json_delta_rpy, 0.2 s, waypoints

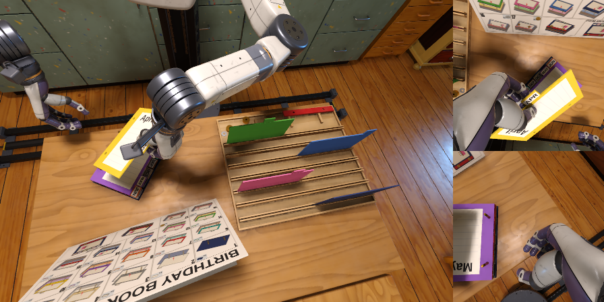R 529 -153 102, -16 59 -79, 67 -52 -53, 31, tips 15 24 124, 21 70 125, 4 70 125, -13 71 121, -27 73 109. L 612 79 189, -26 -79 -55, -32 -47 82, 0, tips 18 -43 122, 22 -56 124, 4 -54 122, -12 -57 122, -28 -60 109. Base. Camera 815 269 656, -40 3 -92, -11 99 8

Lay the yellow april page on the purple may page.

{"right": {"position": {"x": -0.2, "y": 0.3, "z": 0.2}, "rotation": {"roll": 0.1, "pitch": 0.0, "yaw": 0.0}, "thumb": {"thumb_x": 0.0, "thumb_y": 0.1, "thumb_z": 0.0}, "index": {"index_x": 0.0, "index_y": 0.1, "index_z": -0.1}, "little": {"little_x": -0.9, "little_y": -0.1, "little_z": 0.0}}, "left": {"position": {"x": 4.5, "y": -32.9, "z": -44.3}, "rotation": {"roll": -11.1, "pitch": 2.7, "yaw": 3.0}, "thumb": {"thumb_x": 2.9, "thumb_y": -22.6, "thumb_z": -12.0}, "index": {"index_x": -1.5, "index_y": 12.2, "index_z": -5.3}, "middle": {"middle_x": 0.9, "middle_y": 8.9, "middle_z": -5.0}, "ring": {"ring_x": 0.0, "ring_y": -0.6, "ring_z": 0.0}, "little": {"little_x": 0.1, "little_y": 0.0, "little_z": 0.0}}, "base": {"forward": 0.1, "left": -0.1, "turn_left": 0.0}}
